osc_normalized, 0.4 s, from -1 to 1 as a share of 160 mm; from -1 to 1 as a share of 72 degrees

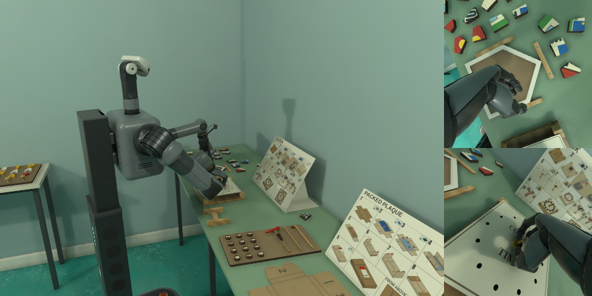R 500 93 39, -2 6 -100, 99 -13 -2, 7, tips 17 29 107, 25 61 108, 6 45 64, -14 43 57. L 599 356 108, 9 -71 -70, -8 -71 70, 29, tips 17 -24 124, 26 -69 125, 6 -70 125, -15 -70 121. Base. Camera -291 -1381 830, 46 83 -32, 87 -49 -2

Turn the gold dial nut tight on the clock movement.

[-0.015, -0.006, -0.001, -0.003, -0.001, -0.435, 1.00, -0.006, 0.011, -0.001, 0.000, -0.017, -0.003, 0.000, 0.000, -0.007, 0.000, 0.000, 0.000, 0.000, 0.000, 0.000, 0.000, 0.000, 0.000, 0.40, 0.000, 0.000, 0.000, 0.000, 0.000, 0.000, 0.000, 0.000, 0.000, 0.000, 0.000, 0.000, 0.000, 0.000, 0.000]
